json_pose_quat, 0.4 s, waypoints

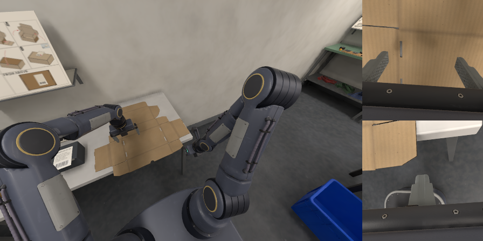R 348 -228 -4, 41 23 -88, 5 -97 -23, 0. L 564 55 52, 9 -3 -100, -1 -100 3, 110. Base. Camera 43 -36 664, 60 -30 -74, -45 -90 0
{"right": {"position": [0.348, -0.228, -0.004], "rotation": [0.121, -0.970, 0.000, -0.210], "gripper": 0.000}, "left": {"position": [0.564, 0.055, 0.052], "rotation": [0.016, 0.999, -0.002, 0.046], "gripper": 0.110}, "base": [0.000, 0.000, 0.000]}

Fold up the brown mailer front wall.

{"left": {"position": [0.580, 0.155, 0.051], "rotation": [0.025, 1.000, -0.002, 0.018]}}
